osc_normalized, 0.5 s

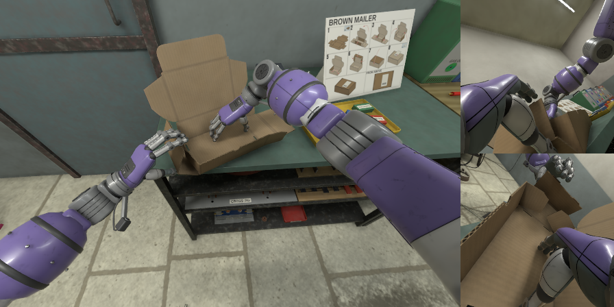R 608 -45 15, 14 6 -99, -28 96 2, 96, tips 15 -12 122, 21 106 124, 4 106 125, -13 107 122. L 465 102 87, 52 -77 -37, -21 30 -93, 95, tips 17 10 124, 21 -100 125, 4 -100 125, -12 -101 121. Base. Head -5 51. Camera 159 -7 458, 63 -5 -78, -8 -100 0

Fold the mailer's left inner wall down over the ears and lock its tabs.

[0.000, 0.000, 0.000, 0.000, 0.000, 0.000, -0.84, 0.007, 0.001, 0.001, 0.000, 0.000, 0.000, 0.000, 0.000, 0.000, 0.000, 0.000, 0.000, 0.151, -0.226, 0.041, 0.388, 0.293, 0.149, -0.61, -0.018, -0.017, 0.003, 0.000, 0.000, 0.000, 0.000, 0.000, 0.000, 0.000, 0.000, 0.000, 0.000, 0.000, 0.000, 0.000, 0.000]
